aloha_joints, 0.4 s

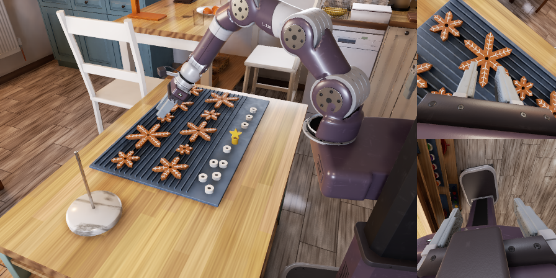R joints -21 -13 14 136 0 43 21, 256 -111 274, 0 0 -100, 0 -100 0, 94. L joints 54 45 22 77 -73 30 -64, 291 696 129, -16 59 -79, 96 28 1, 33. Torso joints 737. Base. Camera -619 405 693, 80 11 -59, 14 -99 1
[0.950, 0.779, 0.384, 1.352, -1.274, 0.523, -1.120, 0.35, -0.371, -0.228, 0.245, 2.381, 0.001, 0.744, 0.370, 1.00, 0.737, 0.000, 0.000, 0.000]

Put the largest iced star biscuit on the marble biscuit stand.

[0.954, 0.826, 0.394, 1.309, -1.302, 0.518, -1.093, 0.35, -0.374, -0.227, 0.245, 2.380, 0.000, 0.745, 0.374, 1.00, 0.737, 0.000, 0.000, 0.000]
